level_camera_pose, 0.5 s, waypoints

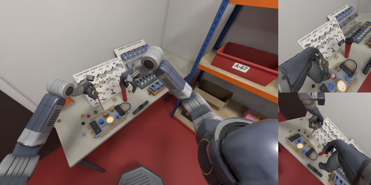R -53 397 391, 0 100 0, -82 0 58, 38, tips 15 20 125, 24 74 125, 6 73 125, -10 40 66, -21 39 60. L -261 474 415, 32 94 11, 35 0 -94, 15, tips 17 -26 107, 17 -67 108, 6 -45 63, -10 -43 56, -22 -41 51. Base. Camera 1499, 0 74 67, 100 0 0
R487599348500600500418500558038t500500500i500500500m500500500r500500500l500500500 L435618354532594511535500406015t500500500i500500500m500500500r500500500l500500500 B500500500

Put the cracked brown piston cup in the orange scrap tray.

R487599348500600500418500558039m500500501 L419605349532594512536499407000t500493497i501508497
